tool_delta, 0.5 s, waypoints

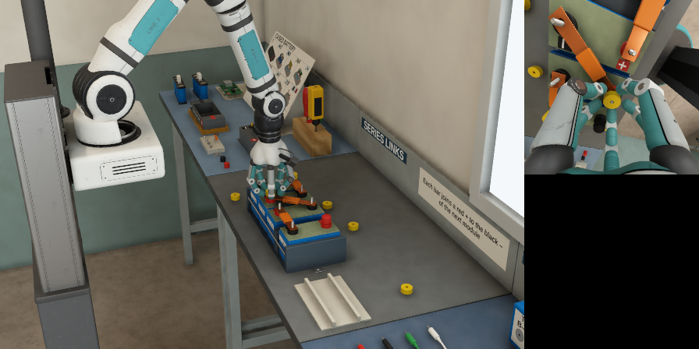R -4 888 1707, 0 100 0, -96 0 29, 34, tips 0 -25 146, 23 -8 146, 15 20 146, -15 20 147, -23 -8 147. Base. Camera 1858, -1 44 90, 100 3 0

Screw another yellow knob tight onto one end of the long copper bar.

R500500500500500447476t500510500i495502500m496494500r503496499l504502499
